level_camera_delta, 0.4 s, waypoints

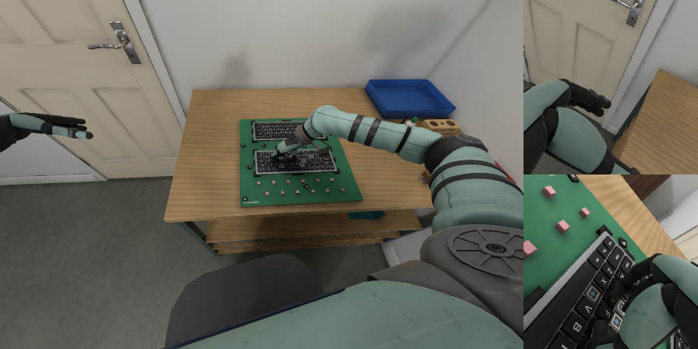R 94 524 392, 0 100 1, -100 0 -5, 17, tips 14 18 90, 14 58 91, 5 37 58. L -338 257 260, 68 57 46, 70 -33 -63, 81, tips 13 10 103, 18 -89 104, 3 -89 105. Camera 1359, 3 84 54, 100 -3 0

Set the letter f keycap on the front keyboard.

R501494500500500500522t498484505i496523503m500500504 L500500500
